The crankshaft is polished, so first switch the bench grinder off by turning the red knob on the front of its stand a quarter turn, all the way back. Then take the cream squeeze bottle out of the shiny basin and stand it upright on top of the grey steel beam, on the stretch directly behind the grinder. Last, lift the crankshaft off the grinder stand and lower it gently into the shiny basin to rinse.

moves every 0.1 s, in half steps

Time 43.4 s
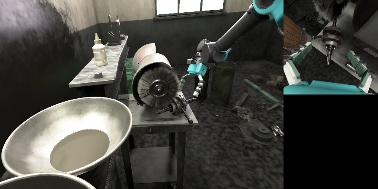C527 R548607443453579460456519588116

hold
hold
hold
hold
hold
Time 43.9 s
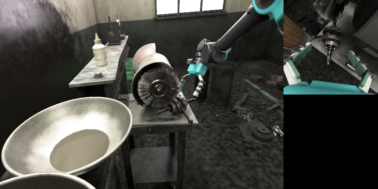C527 R548607443453579460456519588116

R488514490497500501492
R477532480496500501500
R470540474496498501500
R472540475
R477532478498500499500
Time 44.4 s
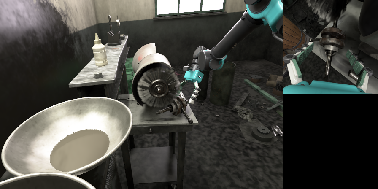C527 R542616439453578458455521587108

R484522484
R492510491
hold
hold
R503496499500500500460
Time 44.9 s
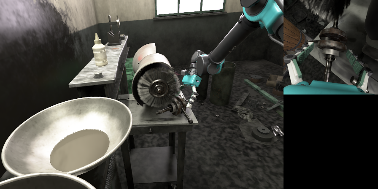C527 R540619437454578457456521587108

R503496499500500500460
R501496498500500500460
hold
hold
R501498498500500500460
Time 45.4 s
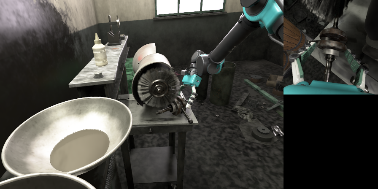C527 R540619437454577457456522587100

R501498496500500500460
R501498496500500500490
R501498496500500500490
R501498496500500500490
hold
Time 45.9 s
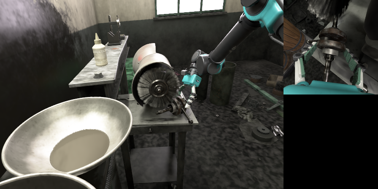C527 R540619437453578458456521587091

hold
hold
hold
hold
hold
